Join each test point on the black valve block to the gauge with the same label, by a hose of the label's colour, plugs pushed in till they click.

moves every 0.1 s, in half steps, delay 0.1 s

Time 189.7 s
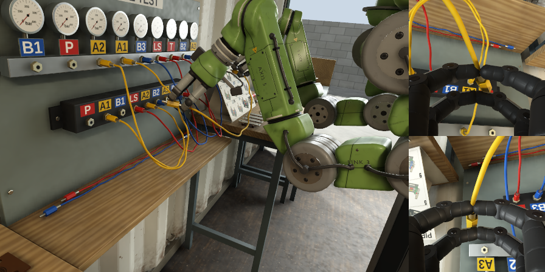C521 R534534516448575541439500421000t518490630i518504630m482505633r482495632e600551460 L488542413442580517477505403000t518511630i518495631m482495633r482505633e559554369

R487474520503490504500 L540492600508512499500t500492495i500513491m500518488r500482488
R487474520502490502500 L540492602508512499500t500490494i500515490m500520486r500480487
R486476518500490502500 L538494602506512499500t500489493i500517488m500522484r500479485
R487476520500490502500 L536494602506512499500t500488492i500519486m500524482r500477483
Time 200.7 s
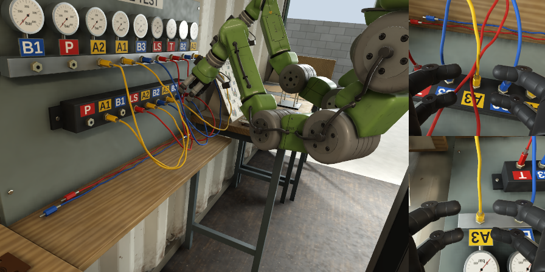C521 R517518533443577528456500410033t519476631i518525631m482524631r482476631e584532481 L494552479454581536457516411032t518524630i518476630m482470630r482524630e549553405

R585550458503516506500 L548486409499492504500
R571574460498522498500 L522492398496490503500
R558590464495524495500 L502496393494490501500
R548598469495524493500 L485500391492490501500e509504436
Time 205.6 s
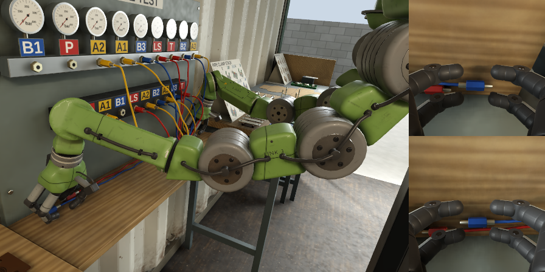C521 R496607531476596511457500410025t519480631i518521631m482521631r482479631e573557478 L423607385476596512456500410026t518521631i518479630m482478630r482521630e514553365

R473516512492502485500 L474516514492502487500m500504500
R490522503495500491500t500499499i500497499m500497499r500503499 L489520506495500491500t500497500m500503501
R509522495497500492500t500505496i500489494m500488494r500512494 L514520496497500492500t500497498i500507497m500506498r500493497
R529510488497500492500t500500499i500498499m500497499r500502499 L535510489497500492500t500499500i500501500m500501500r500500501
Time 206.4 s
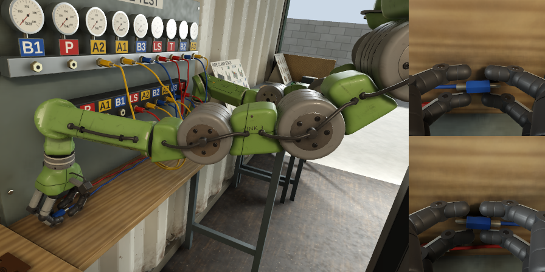C521 R498613530492600504459500409010t519485629i518511628m482511628r482489628e566549482 L426613385491600505452500412013t518515630i518486629m482487629r482513629e507545368

R543500486500464498500 L551498491499534496500m500498501
R541500488500462498500 L547498490500536498500e535530491
R539498491500462498500 L545500490500536498500e531530494
R537498491500464498500 L543500492500536498500
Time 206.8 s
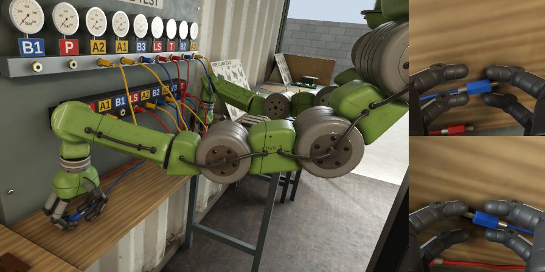C521 R507613528493600501482500402017t519483631i518517631m482517630r482483630e573554479 L436613383494600505433500425018t518517630i518483631m482483630r482517630e516552366

R537500489500464500500 L543500492500536500500
R537500489500462500500 L543500492500536500500
R533500491500464500500 L539498493498534500500
R529500492500470498500 L533498493498528498500
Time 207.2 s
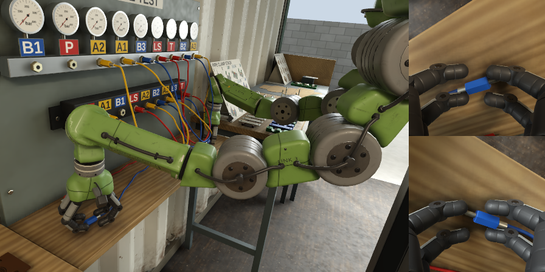C521 R514613526493600500509500400017t519483631i518517631m482517630r482483630e579556477 L445613382495600507416500446018t518517630i518483631m482483630r482517630e524558364

R520498495500480498500 L524500495500520498500m500499501
R510498497
R504500497500498500500
hold
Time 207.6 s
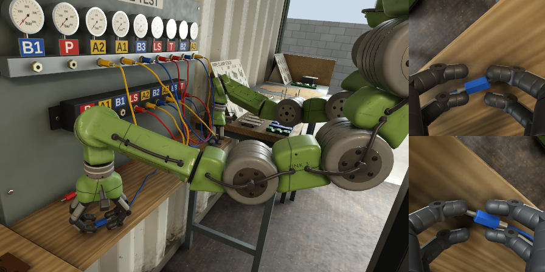C521 R518613525494600498525500403017t519483631i518517631m482517630r482483630e581557476 L450613381497600507409500459018t518517630i518483631m482483631r482517630e527559363

hold
hold
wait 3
R502478498t499494500i500505500m500505500r500495500 L502480500t500505500i500494500m500493500r500506500
R502460498500502502500t499489501i500509500m500509500r500491500 L502462500500498502500t500508500i500492500m500489500r500509500
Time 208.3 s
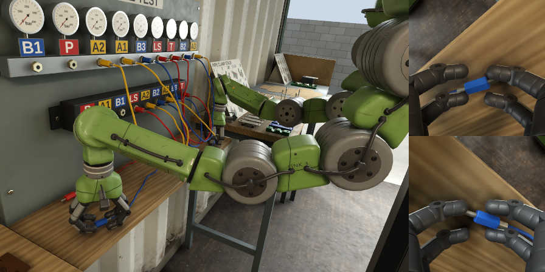C521 R518613525494600498525500403017t519483631i518517631m482517630r482483630e581557476 L450613381497600507409500459018t518517630i518483631m482483631r482517630e527559363

R502462500501514506500t500492500 L502462500503486506500m500491500
R502478498503526508500 L504478501505474509500i500496500m500496500
R499486496503532510500 L504488501505468509500
R499490496506534511500t500501500 L502490502508466511500m500501500
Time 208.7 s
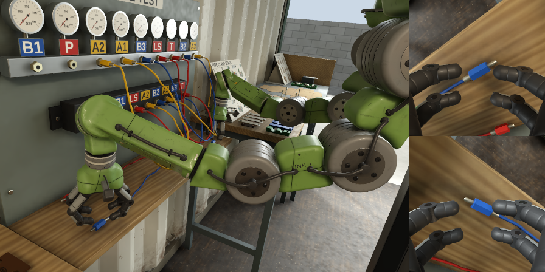C521 R518607524490600500515502401035t518474631i518525631m482525631r482475630e583557475 L450607381493599508413498450033t518525630i518475631m482473631r482525630e529559363

R500494498506534513500t500501500 L500492502508466511500
R499496496506534513500 L503496504506466511500
R497496496504534512500 L503496504506466511500
R497494496504534512500 L503496504508466511500
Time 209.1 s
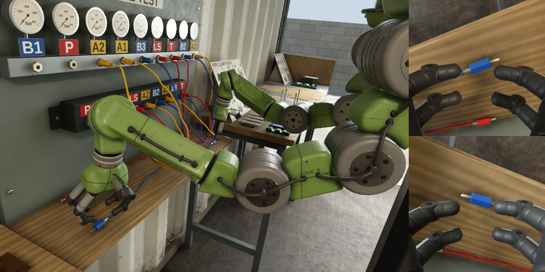C521 R518605524482598508490506401035t518475631i518525631m482526631r482474630e587562471 L449605382483598510429494430034t518525630i518475631m482474631r482526630e534563362

R500494498506534511500 L503494504508466511500
R500496498506534513500 L503496504506466511500
R499496496504534514500 L503496504506466511500
R497496496504534512500 L501494504508466511500
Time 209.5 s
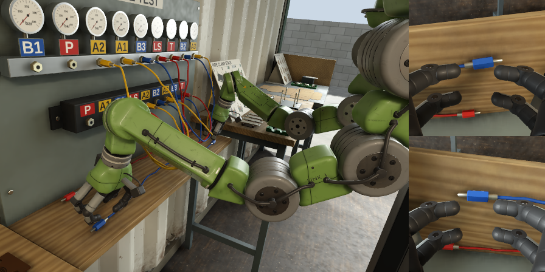C521 R517604524477596516465507407035t518475631i518525631m482526631r482474630e590565467 L449604383472596508449493414034t518525630i518475631m482474631r482526630e539567362

R497496496506534511500 L501496504508466511500
R497496496506534511500 L503496504506466511500
R499496496506536513500 L503494504506466513500
R499496496506534513500 L503496504506466511500
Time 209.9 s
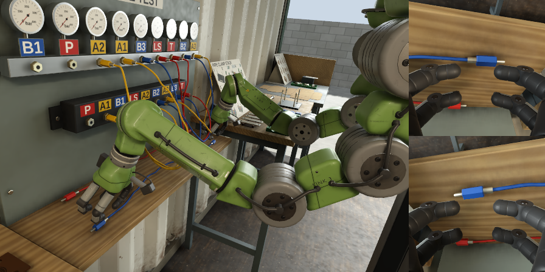C521 R516604523474593526442506419035t518475631i518525631m482526631r482474630e592568464 L449604384463593505473494404034t518525630i518475631m482474631r482526630e543570363

R499496496506534511500 L501496504508466511500
R497494496504534512500 L500496502508466511500
R498494498504532512500 L503496504506468511500
R498496498503526510500 L502498502503472510500
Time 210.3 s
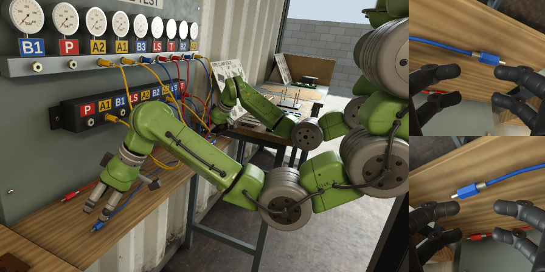C521 R515603523473589536423502436035t518475631i518525631m482526631r482474630e594571460 L449603384455589499498498400034t518525630i518475631m482474631r482526630e547572364

R500498498503516506500 L502496502503484506500
hold
hold
hold
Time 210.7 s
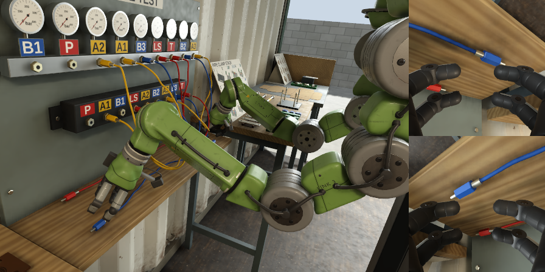C521 R515602523474588541415500447035t518475631i518525631m482526631r482474630e594572459 L449602385451587494511500401034t518525630i518475631m482474631r482526630e548573364

hold
hold
hold
L502500498
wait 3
R501504496t500497500i500503500m500503500r500497500 L498504500500494500500t500503500i500497500m500497500r500503500
R501512492 L496512501500490500500
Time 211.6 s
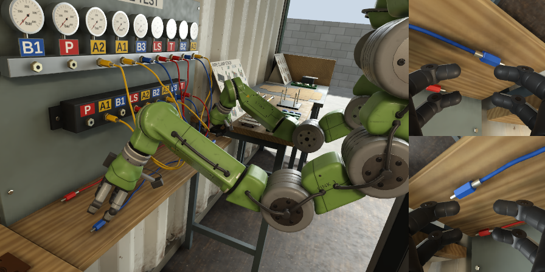C521 R515602523474588541416500446035t518475631i518526631m482526631r482474630e594572459 L449603384451587494511500401035t518525630i518475631m482474631r482526630e548573364

R501520490 L496520501500488500500i500497500
R501526490 L496524501502488500500
R501528492 L496526501502490500500
R501528494 L500526500
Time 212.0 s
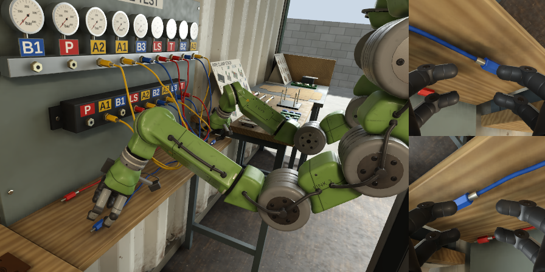C521 R515607521474588541416500446040t518472631i518528631m482528631r482472631e595573458 L447607385453587490520500402041t518528630i518472631m482471631r482528630e547574365

R502522498 L502520500
R502512500 L502514500
R502504500
hold
